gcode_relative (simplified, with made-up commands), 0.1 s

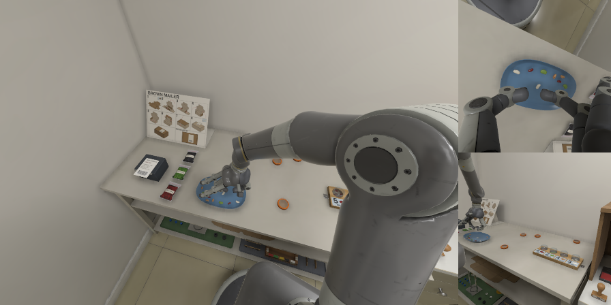R 349 377 100, -8 16 -98, -53 83 18, 19, tips 0 -23 158, 30 122 159, 0 20 160, -30 122 159. Base. Camera 10 195 764, 60 33 -73, 48 -88 0

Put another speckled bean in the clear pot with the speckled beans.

G91 G1 X-9.3 Y18.3 Z-7.2 A-0.1 B0.3 C2.2 S19.8
